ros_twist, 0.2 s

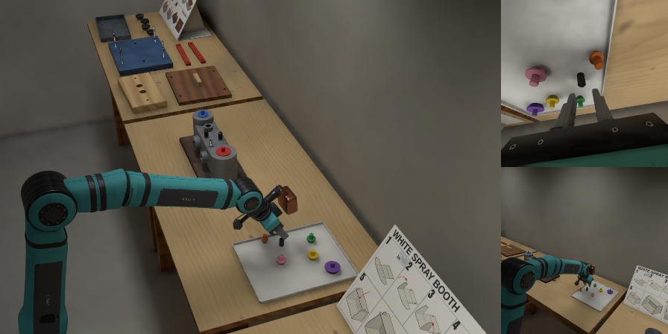R 824 -19 881, 55 -1 -83, 2 100 0, 30. Camera 108 -1276 2167, 35 73 -58, 90 -44 0

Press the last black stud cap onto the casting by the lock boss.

twist: {linear: {x: 0.000, y: 0.000, z: 0.000}, angular: {x: 0.00, y: 0.00, z: 0.00}}
gripper: {position: 0.030}
